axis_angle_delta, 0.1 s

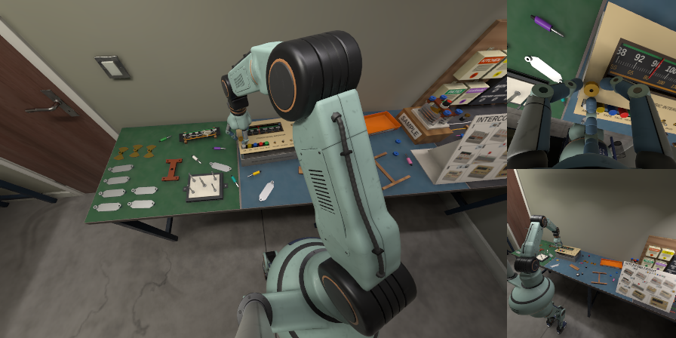R 534 215 129, -1 -1 -100, -12 -99 1, 31, tips 0 -23 146, 21 12 146, -20 11 146. Base. Head -5 60. Camera 35 204 713, 50 -4 -87, -9 -100 0

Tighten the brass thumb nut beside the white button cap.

position: 0.1 0.0 0.0; rotation: 0.02 0.00 1.00 27.0; gripper: 3.1; thumb: 0.0 0.0 0.0; index: 0.0 0.0 0.0; middle: 0.0 0.0 0.0
head: -0.2 -0.2
